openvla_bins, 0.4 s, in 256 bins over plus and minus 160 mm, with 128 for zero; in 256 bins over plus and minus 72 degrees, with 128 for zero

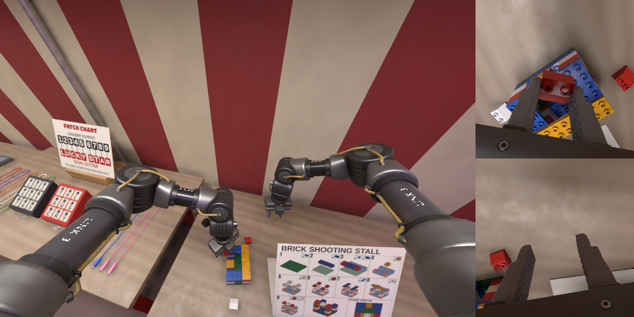R 176 268 757, 0 76 64, 100 -2 2, 46. L -50 371 645, 0 77 64, 73 -44 52, 30. Base. Head -6 40. Camera 825, 0 -76 -64

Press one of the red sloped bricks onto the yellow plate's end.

128 128 128 128 128 128 106 170 114 131 128 86 93 0 128 128 128 128 128
